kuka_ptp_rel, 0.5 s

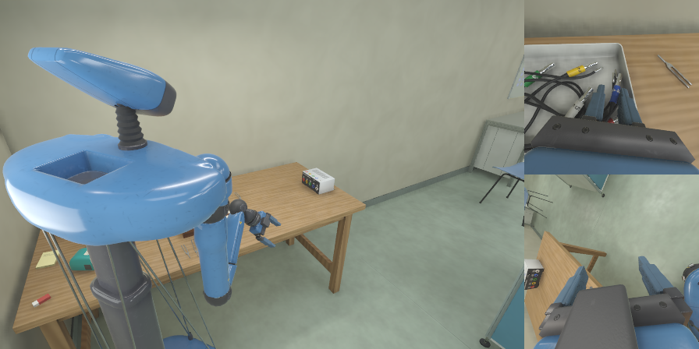R joints -10 -7 142 -40 -106 81, 418 -295 978, 43 -55 -72, -89 -11 -44, 94. L joints 68 14 89 25 -66 144, 375 715 841, 58 40 -71, 57 -82 0, 26. Torso joints 641. Base. Camera -510 -660 1763, 82 37 -44, 42 -91 0

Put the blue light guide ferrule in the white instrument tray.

L: PTP_REL {A1 2.64, A2 -1.12, A3 15.68, A4 0.77, A5 -14.82, A6 2.68}
